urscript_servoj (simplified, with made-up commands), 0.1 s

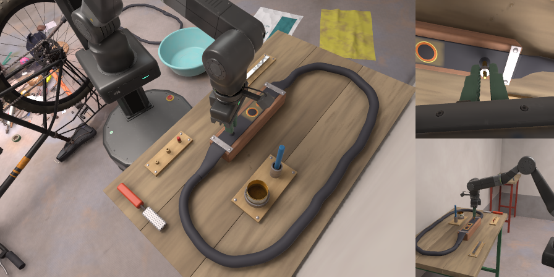R joints -17 48 58 0 73 168, 674 115 893, 0 0 -100, 48 -88 0, 12. Torso joints 365. Camera 995 -108 1462, -48 23 -84, 57 82 -11
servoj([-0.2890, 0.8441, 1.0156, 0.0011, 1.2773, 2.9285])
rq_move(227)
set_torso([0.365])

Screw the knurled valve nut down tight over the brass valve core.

servoj([-0.2889, 0.8436, 1.0159, 0.0014, 1.2768, 2.9266])
rq_move(193)
